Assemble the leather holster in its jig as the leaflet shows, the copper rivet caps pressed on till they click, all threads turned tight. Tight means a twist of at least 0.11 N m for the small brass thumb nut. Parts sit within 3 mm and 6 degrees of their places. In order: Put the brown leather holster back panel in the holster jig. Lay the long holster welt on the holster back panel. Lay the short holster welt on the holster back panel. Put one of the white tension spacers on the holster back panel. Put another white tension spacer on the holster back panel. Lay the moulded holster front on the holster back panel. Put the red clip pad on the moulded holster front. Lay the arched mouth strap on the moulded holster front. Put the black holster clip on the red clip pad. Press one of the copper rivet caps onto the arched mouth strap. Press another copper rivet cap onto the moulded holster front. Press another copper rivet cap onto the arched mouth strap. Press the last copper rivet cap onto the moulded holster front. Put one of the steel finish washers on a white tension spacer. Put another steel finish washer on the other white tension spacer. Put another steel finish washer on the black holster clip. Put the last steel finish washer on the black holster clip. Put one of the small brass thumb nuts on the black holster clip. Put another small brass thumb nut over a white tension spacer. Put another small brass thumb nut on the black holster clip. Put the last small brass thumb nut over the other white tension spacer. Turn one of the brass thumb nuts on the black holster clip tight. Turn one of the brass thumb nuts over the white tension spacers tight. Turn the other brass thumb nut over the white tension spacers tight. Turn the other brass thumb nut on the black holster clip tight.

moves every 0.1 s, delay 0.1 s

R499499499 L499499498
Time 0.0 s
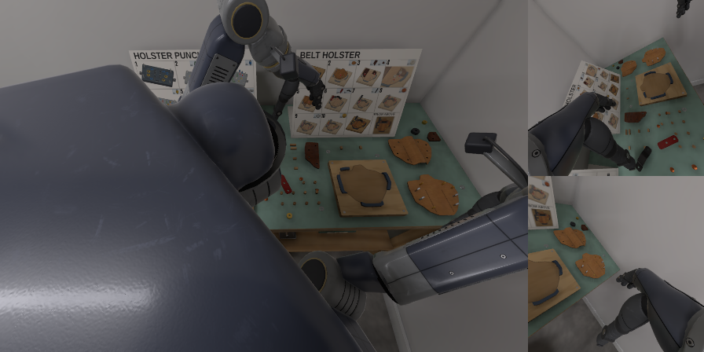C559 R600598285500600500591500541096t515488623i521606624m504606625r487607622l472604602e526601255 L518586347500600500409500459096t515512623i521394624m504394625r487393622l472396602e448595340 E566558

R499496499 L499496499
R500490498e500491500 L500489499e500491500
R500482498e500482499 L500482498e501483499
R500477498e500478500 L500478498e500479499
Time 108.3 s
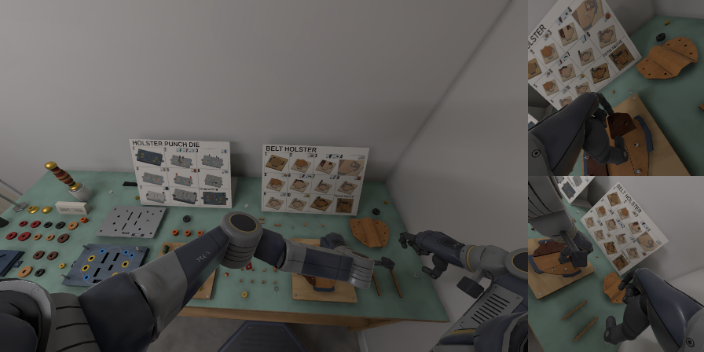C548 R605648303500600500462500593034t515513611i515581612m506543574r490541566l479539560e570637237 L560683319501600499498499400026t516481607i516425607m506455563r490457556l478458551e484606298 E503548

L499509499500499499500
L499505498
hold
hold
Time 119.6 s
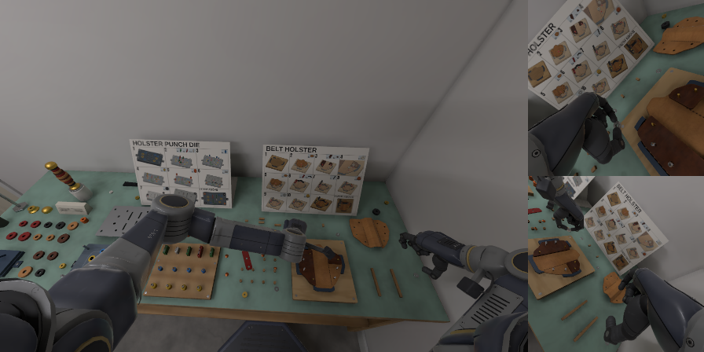C548 R605649303500600500462500593034t515513611i515581612m506543574r490541566l479539560e570637237 L531680328500600500464500407003t517467606i519441608m506456565r490458558l478459552e444606310 E503548

L538500462500526500500e524495502
L537499463500526499500e525494501
L537499464500525499500e527492501
L533502467500524499500
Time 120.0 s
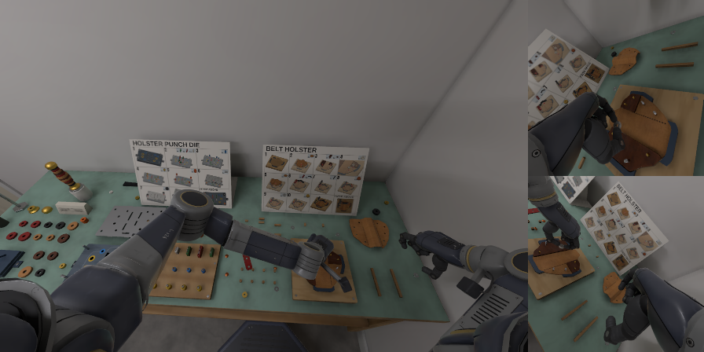C548 R605649303500600500462500593034t515513611i515581612m506543574r490541566l479539560e570637237 L548680312499600500430500428003t517467606i519441608m506456565r490458558l478459552e455603311 E503548

L527506472500521499500
L516513483500512499500
L506517492
L501512497
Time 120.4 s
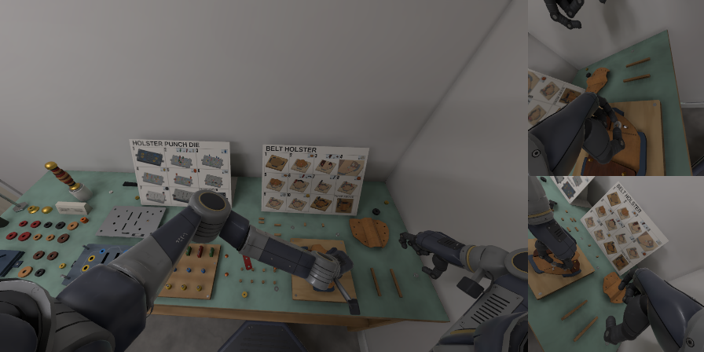C548 R605649303500600500462500593034t515513611i515581612m506543574r490541566l479539560e570637237 L558684302500600500415500448003t517467606i519441608m506456565r490458558l478459552e465602310 E503548

hold
L499499500500500500500
hold
hold
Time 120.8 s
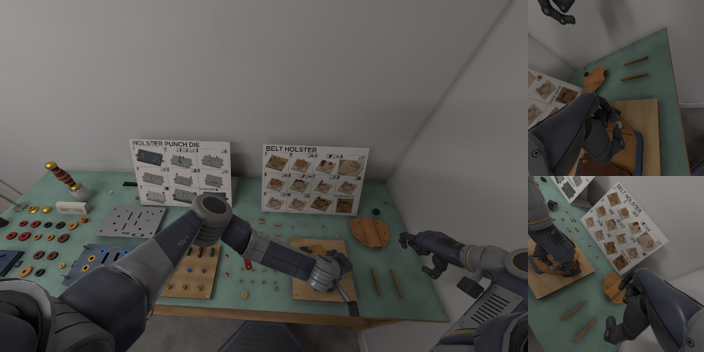C548 R605649303500600500462500593034t515513611i515581612m506543574r490541566l479539560e570637237 L559686302500600500415500448003t517467606i519441608m506456565r490458558l478459552e466604308 E503548

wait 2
L499500500
hold
L500501499
L500503499
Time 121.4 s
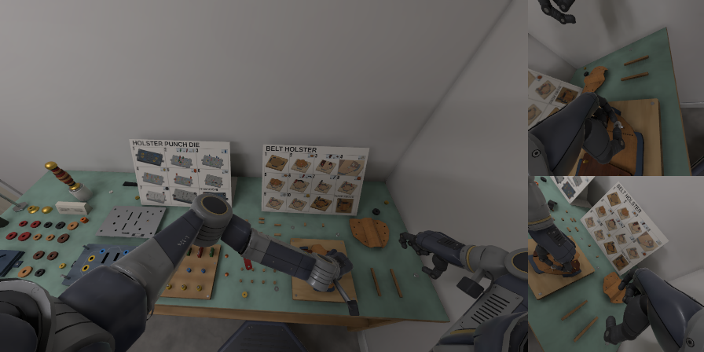C548 R605649303500600500462500593034t515513611i515581612m506543574r490541566l479539560e570637237 L559686302500600500415500448003t517467606i519441608m506456565r490458558l478459552e466604308 E503548

L499503499
L499504499e502499500
L499505499
L499505500
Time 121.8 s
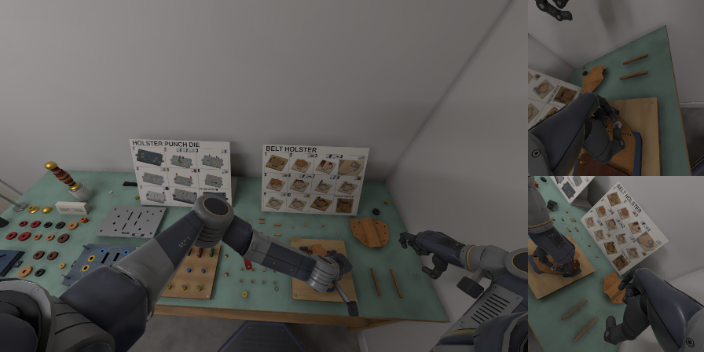C548 R605648303500600500462500593034t515513611i515581612m506543574r490541566l479539560e570637237 L559688302500600500415500448003t517467606i519441608m506456565r490458558l478459552e467604308 E503548

L498506500
L499506499
L499505499
hold
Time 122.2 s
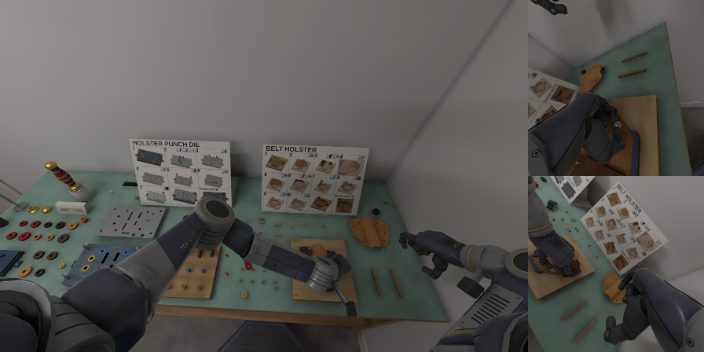C548 R605648303500600500462500593034t515513611i515581612m506543574r490541566l479539560e570637237 L559691302500600500415500448003t517467606i519441608m506456565r490458558l478459552e467606307 E503548

L499500499
hold
hold
Lt500499500i500502499
Lt499500500i500501500
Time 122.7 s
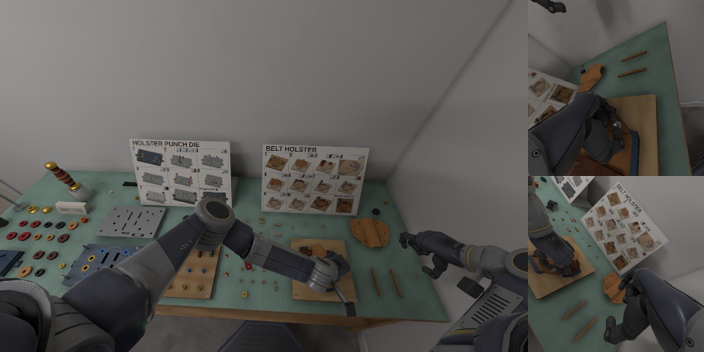C548 R605648303500600500462500593034t515513611i515581612m506543574r490541566l479539560e570637237 L559691302500600500415500448003t517467606i519441608m506456564r490458558l478459552e467606306 E503548

Lt500502500i500498500
Lt500503501i500497500
Lt500504500i499495500
Li499495500m500500502r500500501l500500501
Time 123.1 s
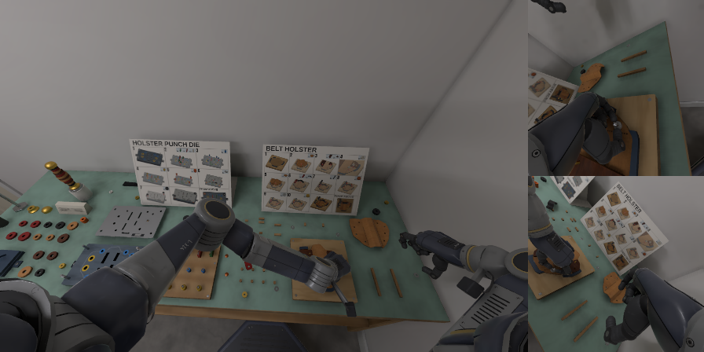C548 R605648303500600500462500593034t515513611i515581612m506543574r490541566l479539560e570637237 L559691302500600500415500448007t517469607i518439608m506456564r490458558l478459552e467606306 E503548

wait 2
L499500499
hold
Le498504497
Le492514492
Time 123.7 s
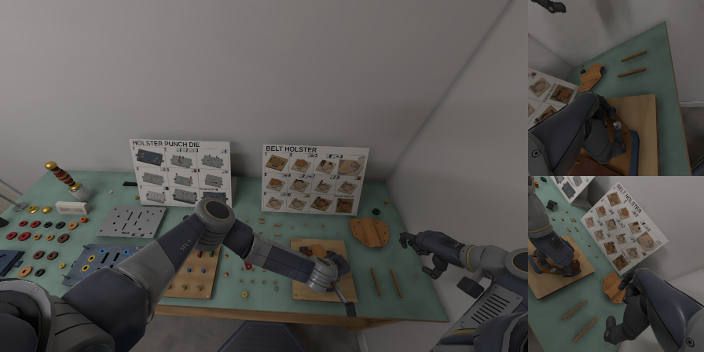C548 R605648303500600500462500593034t515513611i515581612m506543574r490541566l479539560e570637237 L559692302500600500415500448011t517471606i517435608m506456566r490458558l478459553e467606306 E503548

Le488521487
Lm500501500e488523484
Le489523483
Le491522482
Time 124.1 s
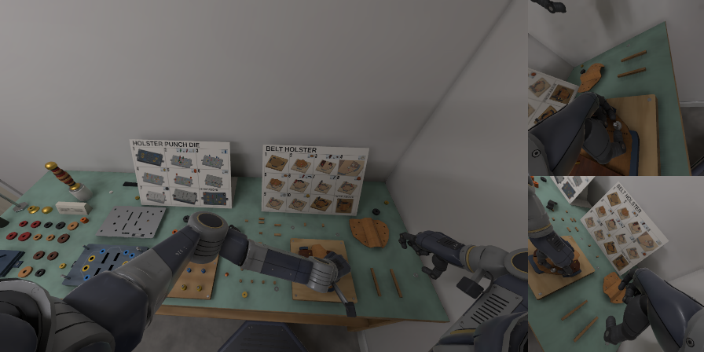C548 R605649303500600500462500593034t515513611i515581612m506543574r490541566l479539560e570637237 L559692302500600500415500448011t517471606i517435608m506456566r490458558l478459553e463614301 E503548

Le492520480
Le494518479
Le496517478
Lm500499499e497516478
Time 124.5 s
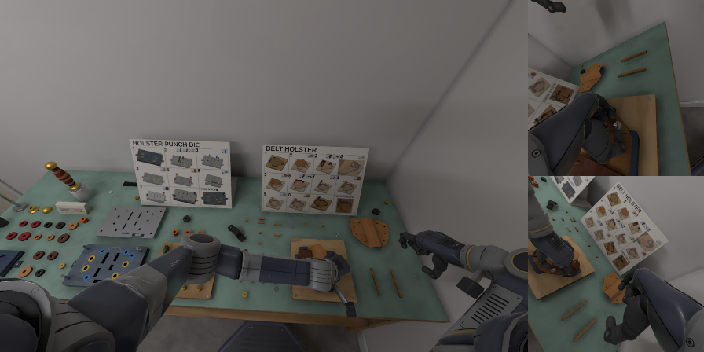C548 R605649303500600500462500593034t515513611i515581612m506543574r490541566l479539560e570637237 L559692302500600500415500448010t517471606i517435608m506457566r490458558l478459553e459623293 E503548

Le499515478
L499497499e499511482
L499491499e499505492
L499483500m500500503r500500502l500500501
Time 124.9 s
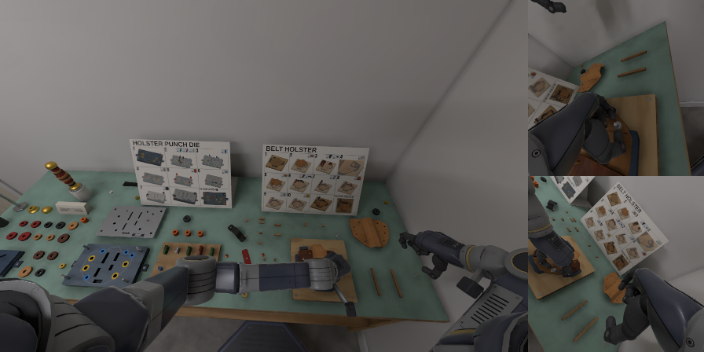C548 R605649303499600500462500593034t515513611i515581612m506543574r490541566l479539560e570637237 L559691302500600500415500448011t517471606i517435608m506456565r490458558l478459553e458629284 E503548

L498474500m500501505r500500503l500500503
L491470501500499500500m500500506r499500504l501502505
L475472505500496500500m500500505
L461476509500494500500m500500504r500500502l501501503
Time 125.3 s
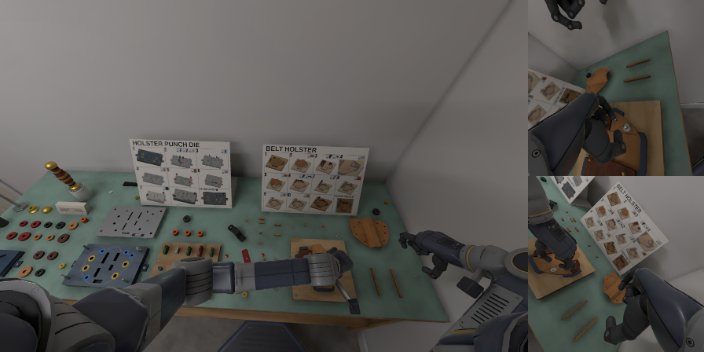C548 R605649303499600500462500593034t515513611i515581612m506543574r490541566l479539560e570637237 L557681303500600500415500447010t517471606i517435608m506456570r490458562l478460556e456630283 E503548

L454480511500493500500m500500502r500500502l500500502e468512478
L451483511500492500500m500500501
L451485511500493501500r500501501
L451485510500493501500r500501501
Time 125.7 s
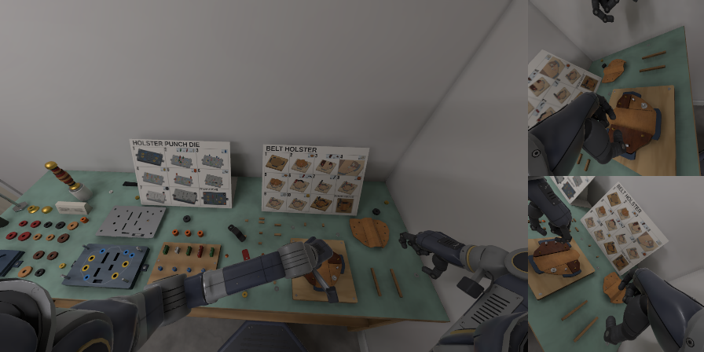C548 R605648303499600500462500593034t515513611i515581612m506543574r490541566l479539560e571637237 L539672307501600500421501438011t517471606i517435608m506456574r490458564l478461559e442635272 E503548

L450485510500492501500
L450485509500492501500r500501501
L450485508500493501500
L450486508500493501500
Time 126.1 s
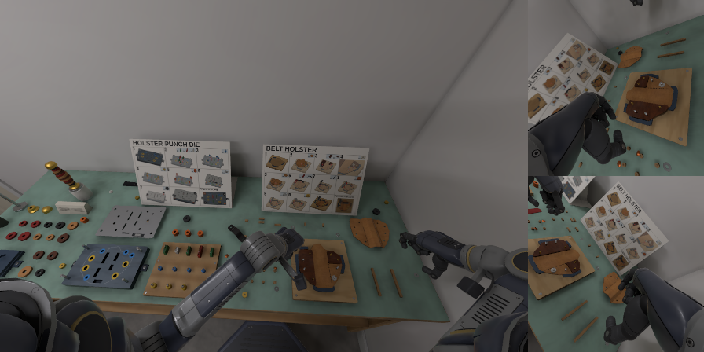C548 R605648303499600500462500593034t515513611i515581612m506543574r490541566l479539560e571637237 L517665312501600500429501430011t517471606i517435608m506456574r490459565l478461559e442640247 E503548

L450487507500493501500
L449487507499493501500
L448487506499492501500
L448487505500492500500
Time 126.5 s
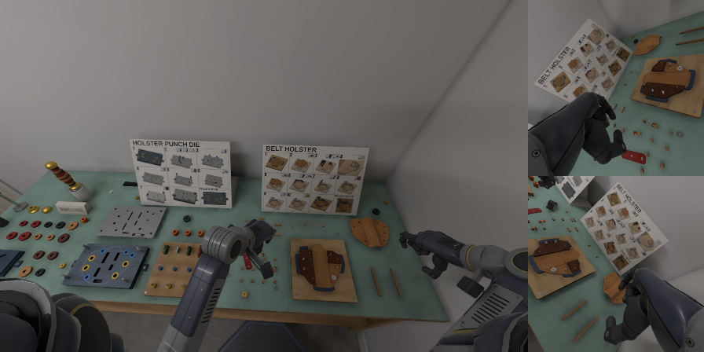C548 R605649303499600500462500593034t515513611i515581612m506543574r490541566l479539560e571637238 L495658316500600500437500422011t517471606i517435608m506456574r490460566l478461559e453638231 E503548

L449487505500492500500e511498499
L449487504500493501500
L449487504500493501500
L449488503500492500500
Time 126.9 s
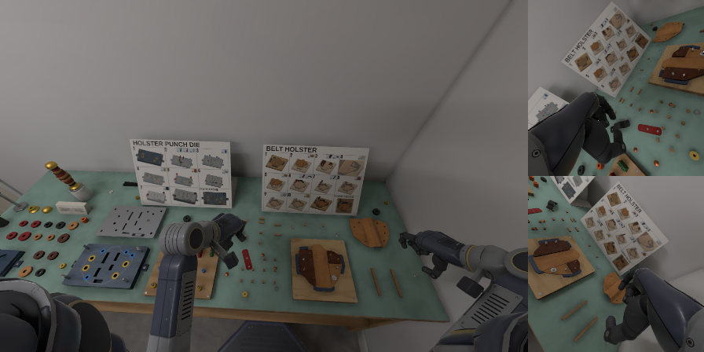C548 R605649303500600500462500593034t515513611i515581612m506543574r490541566l479539560e571637237 L472653319500600500447500415011t517471606i517435608m506456574r490460566l478461559e458637230 E503548

L449488502500492500500
L449488502499493500500
L448488501499493500500
L448489500500493501500
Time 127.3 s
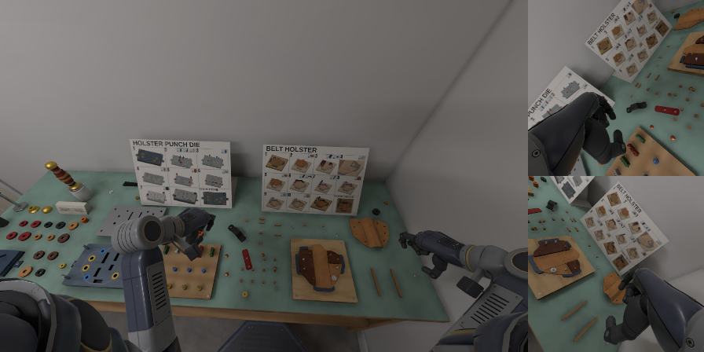C548 R605649303499600500462500593034t515513611i515581612m506543574r490541566l479539560e571637237 L450647320501600500457500410011t517471606i517435608m506456574r490460566l478461559e454639237 E503548

L449489500500493501500
L449489499500492500500
L450490498500492500500
L455491498500493500500
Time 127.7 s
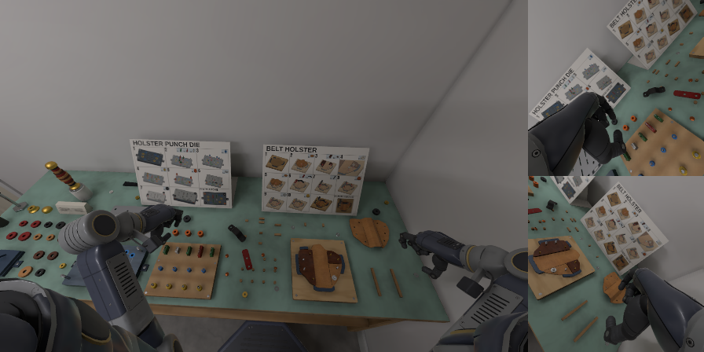C548 R605649303500600500462500593034t515513611i515581612m506543574r490541566l479539560e571637237 L427642320500600500468500405011t517471606i517435608m506456574r490460566l478461559e445640246 E503548

L464492499500494500500
L476495499500496500500
L489498499e490499501
L497499499
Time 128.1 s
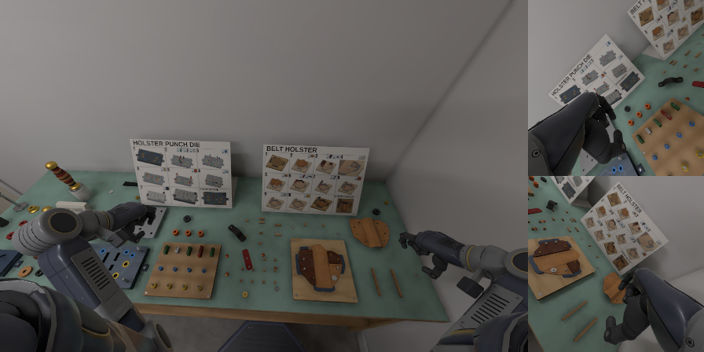C548 R605649303500600500462500593034t515513611i515581612m506543574r490541566l479539560e571637237 L412639320501600500476501403011t517471606i517435608m506456574r490460566l478461559e437639251 E503548

hold
hold
hold
hold
L501501499
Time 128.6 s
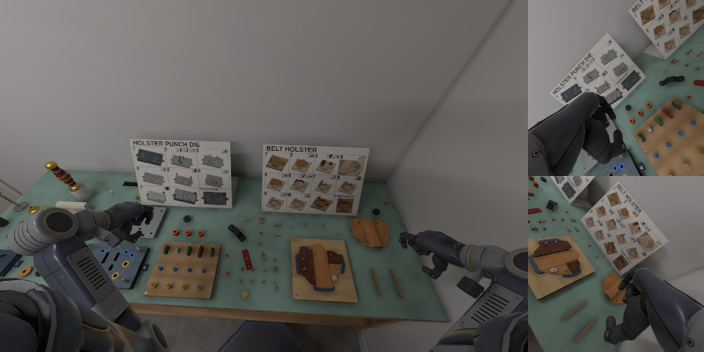C548 R605648303500600500462500593034t515513611i515581612m506543574r490541566l479539560e571637237 L411639320500600500477500403011t517471606i517435608m506456574r490460566l478461559e436639251 E503548

hold
L501500499
hold
hold
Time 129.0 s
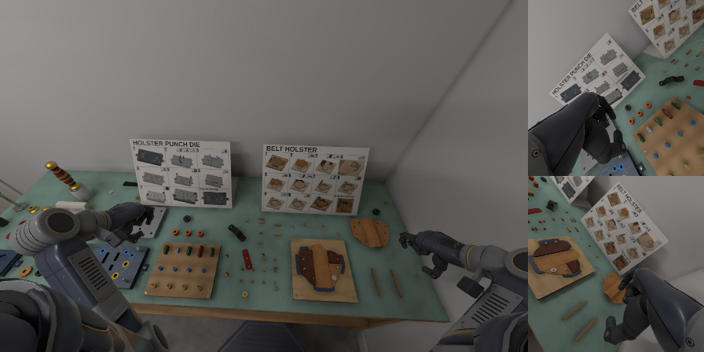C548 R605648303500600500462500593034t515513611i515581612m506543574r490541566l479539560e571637237 L411639320500600500477500403011t517471606i517435608m506456574r490460566l478461559e436639251 E503548

hold
B500502500
B501507500
B501513500
B502520500
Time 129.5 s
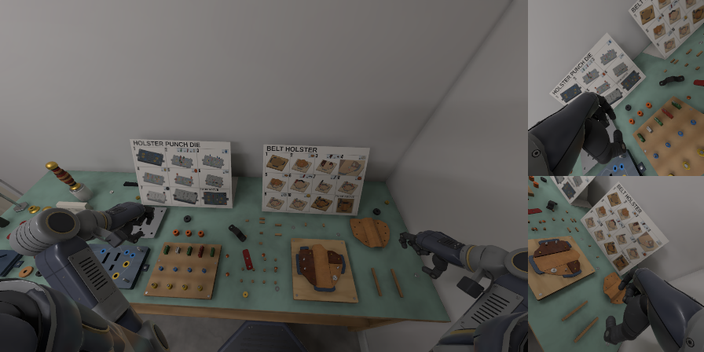C548 R605649303499600500462500593034t515513611i515581612m506543574r490541566l479539560e570637237 L411639320500600500477500403011t517471606i517435608m506456574r490460566l478461559e435639251 E503548

R496498499500500499500 B503526500
B503531500
B503535500
B504540500
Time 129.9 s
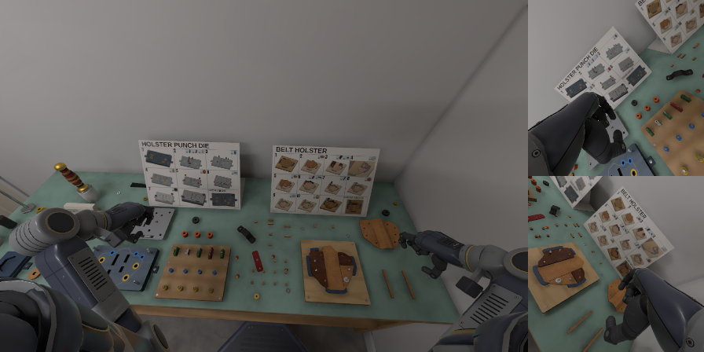C548 R605648303500600500462500593034t515513611i515581612m506543574r490541566l479539560e570637237 L411639320500600500477500403011t517471606i517435608m506456574r490460566l478461559e436639251 E503548

B505546500
B505550501
B506554501
B506557500
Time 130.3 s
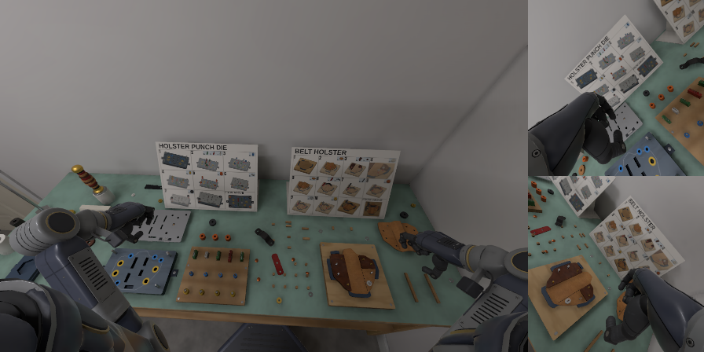C548 R605649303500600500462500593034t515513611i515581612m506543574r490541566l479539560e570637237 L411639320500600500477500403011t517471606i517435608m506456574r490460566l478461559e435639251 E503548

B506560500
B506563500
B507565500
B507567500
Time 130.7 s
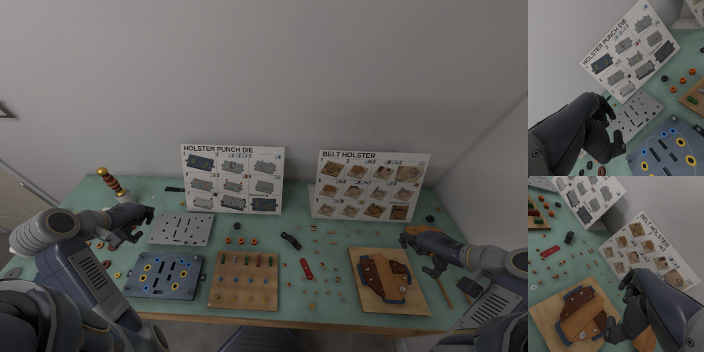C548 R605649303500600500462500593034t515513611i515581612m506543574r490541566l479539560e570637237 L411639320500600500477500403011t517471606i517435608m506456574r490460566l478461559e436639251 E503548

B507568500
B507569500
B507569501
B507568501
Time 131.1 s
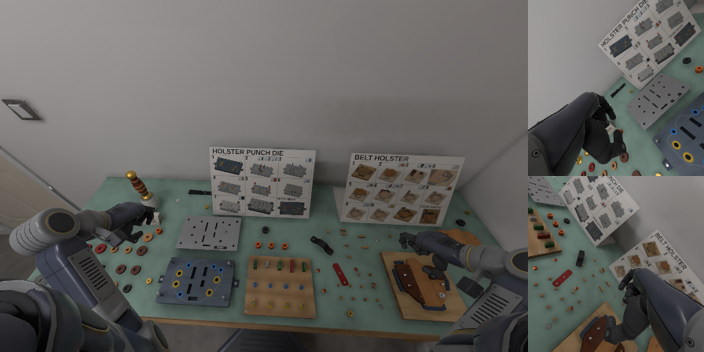C548 R605648303500600500462500593034t515513611i515581612m506543574r490541566l479539560e571637237 L411639320500600500477500403011t517471606i517435608m506456574r490460566l478461559e436639251 E503548

B507567500
B507566500
B507564500
B506561500
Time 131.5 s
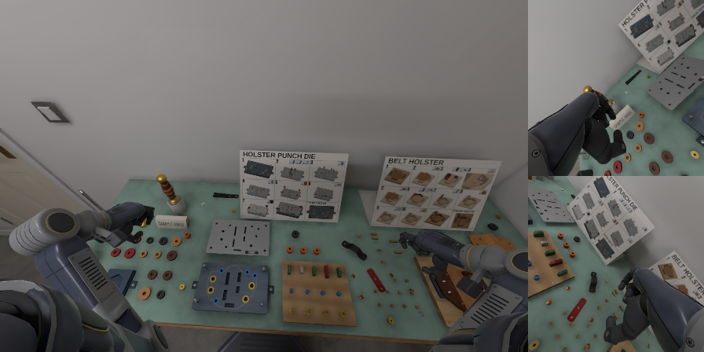C548 R605648303500600500462500593034t515513611i515581612m506543574r490541566l479539560e571637237 L411639320501600500477500403011t517471606i517435608m506456574r490460566l478461559e436639251 E503548

B506558500
B506555500
B505551500
B504547501
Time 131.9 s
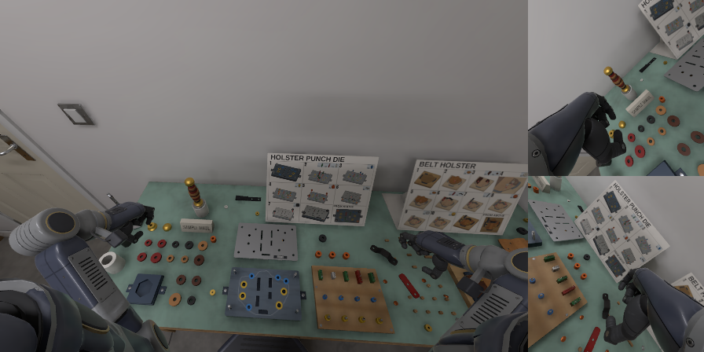C548 R605648303500600500462500593034t515513611i515581612m506543574r490541566l479539560e571637237 L411639320501600500477500403011t517471606i517435608m506456574r490460566l478461559e437639251 E503548

B504542501
B504537500
B504532500
B503527500
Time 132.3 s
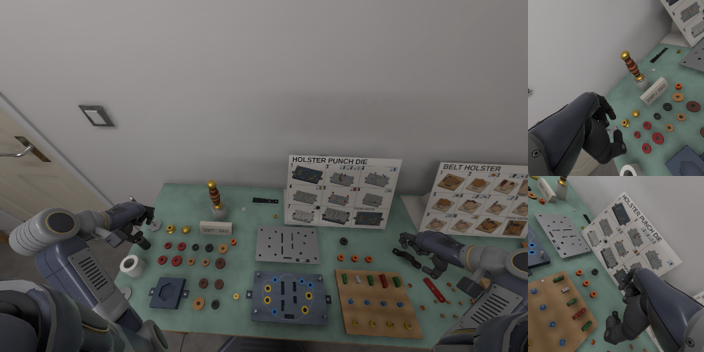C548 R605648303500600500462500593034t515513611i515581612m506543574r490541566l479539560e572637237 L411639320501600500477500403011t517471606i517435608m506456574r490460566l478461559e437639251 E503548

B502521500
B502516500
B501510500
hold
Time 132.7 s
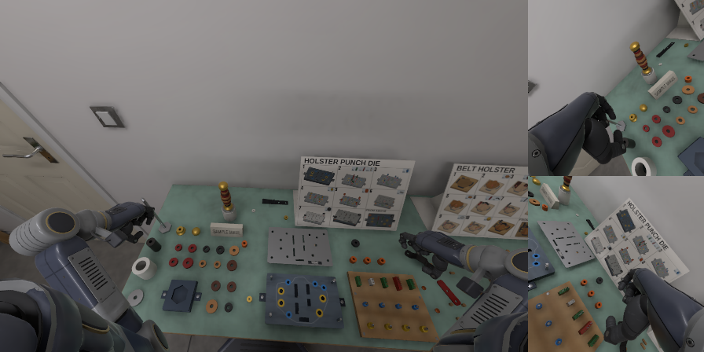C548 R605648303500600500462500593034t515513611i515581612m506543574r490541566l479539560e572637237 L411639320501600500476500403011t517471606i517435608m506456574r490460566l478461559e437639251 E503548

hold
hold
R490503506t502508496i502492496
R476505514500499500500t502512496i502488496
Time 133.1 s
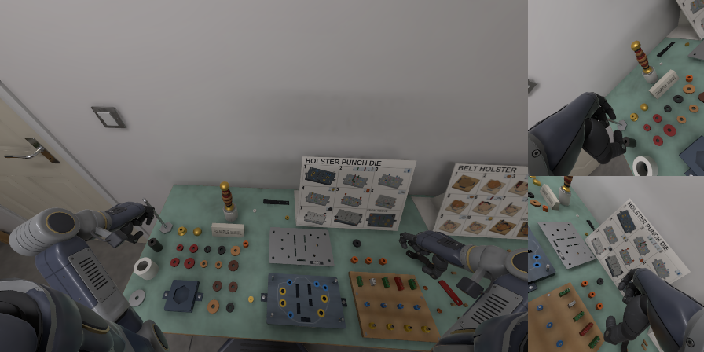C548 R605648303500600500462500593034t515513611i515581612m506543574r490541566l479539560e571637237 L411639320500600500476500403011t517471606i517435608m506456574r490460566l478461559e436639251 E503548

R465507521500498500500i502489497
R460510525500497500500t500503499i500497499
R458511527501497500500t499498499i500497499m500500499r500500499l500500499
R459510527501498500500t500497499i500498500m499500500r500499500l501500500
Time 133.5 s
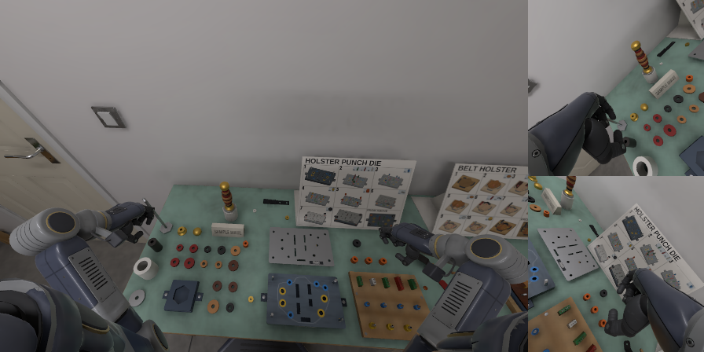C548 R592652312500600499460501591018t517524607i517570608m506543574r490541566l479539560e564639239 L411639320500600500477500403011t517471606i517435608m506456574r490460566l478461559e436639251 E503548

R459510527501498500500t500501499
R459511528501498500500t501504500m500500501l500500501
R459511529500498500500
R459510529500498500500t500501500i500498499m501500500r500501499
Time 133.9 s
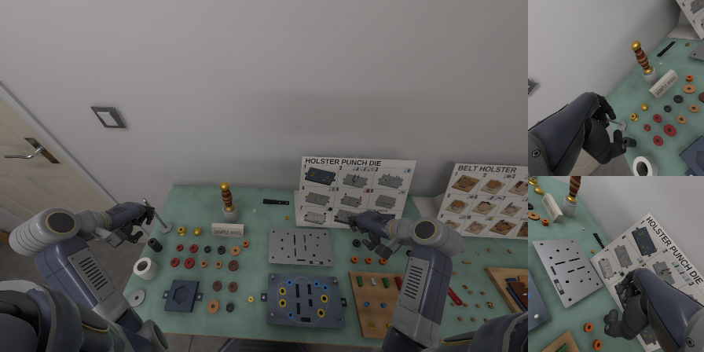C548 R573657325500600500457500590017t517523606i517568608m506543574r490540566l479539559e560639240 L411639320500600500477500403011t517471606i517435608m506456574r490460566l478461559e436639251 E503548

R460510528501498500500t500502499i501495498m500500498r500501498l500500498e518497509
R460511528501497500500t500499500i500499500m500500499r499500500l501500500
R460511528t501501501i500502501m500500501r500500501
R459510528501498501500t500500501m500500501r500500501l500500501
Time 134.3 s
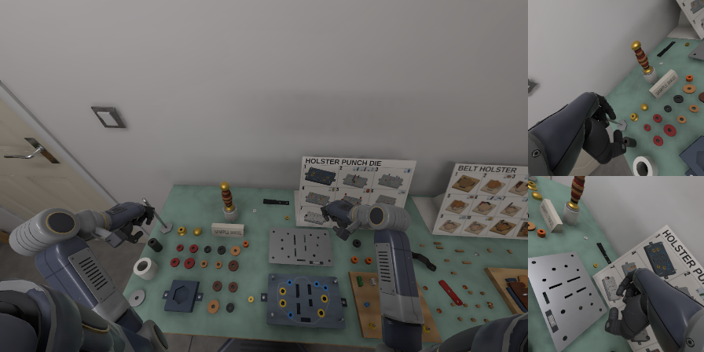C548 R554662338500600499453501588013t517526606i518565607m506543573r490540565l479539559e568638245 L411639320500600500477500403011t517471606i517435608m506456574r490460566l478461559e436639251 E503548

R458510528501497501500t500501500
R458511527
R458511526501498500500
R458510526501498500500
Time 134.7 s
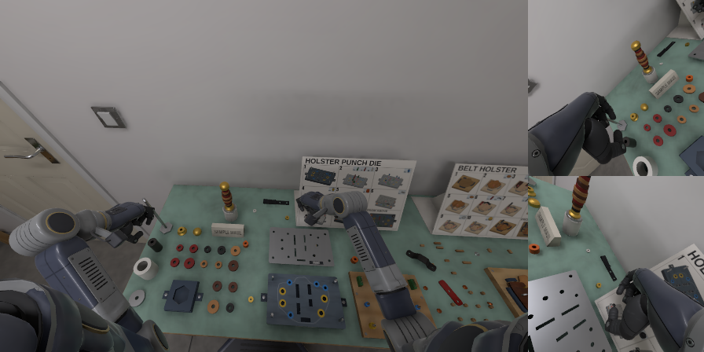C548 R535667350500600499450501587014t517526606i518568608m506543574r490540566l479539560e575634258 L411639320500600500477500403011t517471606i517435608m506456574r490460566l478461559e436639251 E503548

R457510525501498501500
R457510523501498501500
R456510521501498501500
R455511519501498500500e482485535
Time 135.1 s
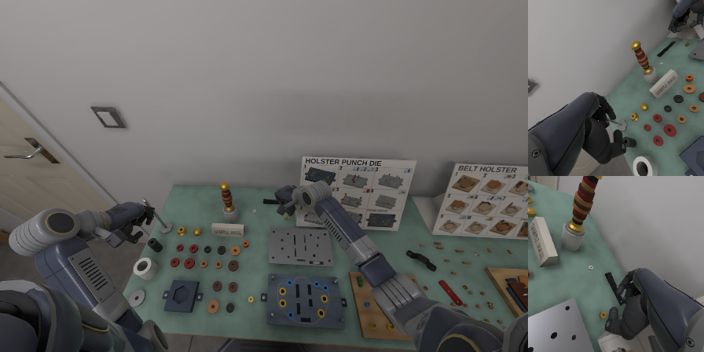C548 R516672361500600499447501585014t517526606i518568608m506543574r490540566l478539560e573629275 L411639320500600500477500403011t517471606i517435608m506456574r490460566l478461559e436639250 E503548

R455511518501498500500e478484533
R457510516501498501500e473484529
R465507512501498501500
R475504509
